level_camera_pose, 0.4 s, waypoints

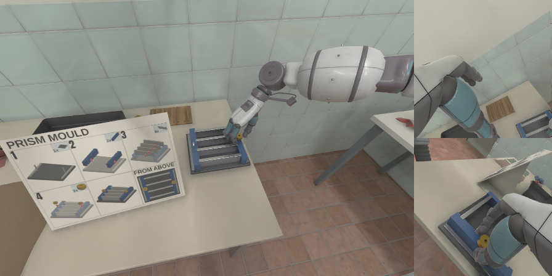R 134 500 446, -1 100 0, -88 -1 -48, 35, tips 21 30 153, 30 85 155, 6 86 154. L -36 -13 463, 0 100 0, 20 0 -98, 119, tips 22 14 152, 30 -130 154, 6 -130 154. Base. Head -11 49. Camera 575, 0 75 66, 100 0 0
R534625361499600500412499452035t500500500i500500500m500500500 L491497366500600500520500402119t500500500i500500500m500500500 B500500500 E500500

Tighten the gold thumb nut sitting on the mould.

R534625362500600500468500405034m500501500
